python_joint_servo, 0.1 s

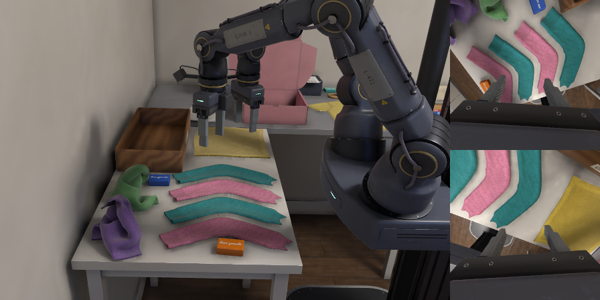R joints -6 20 6 114 -27 54 1, 396 -175 926, 0 0 -100, 48 -88 0, 72. L joints -24 42 5 81 -23 69 11, 493 20 965, -1 0 -100, -47 -88 0, 72. Torso joints 481. Base. Camera 489 971 1371, -3 -91 -42, -100 2 3
right.servo_j([-0.112, 0.350, 0.099, 1.988, -0.477, 0.938, 0.017])
right.gripper.move(0.072)
left.servo_j([-0.424, 0.726, 0.090, 1.413, -0.394, 1.212, 0.189])
left.gripper.move(0.072)
torso.move(0.481)
base.move(0.000, 0.000, 0.000)

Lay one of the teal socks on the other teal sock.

right.servo_j([-0.127, 0.364, 0.128, 2.042, -0.505, 0.896, -0.045])
right.gripper.move(0.065)
left.servo_j([-0.433, 0.835, 0.121, 1.308, -0.417, 1.213, 0.085])
left.gripper.move(0.065)
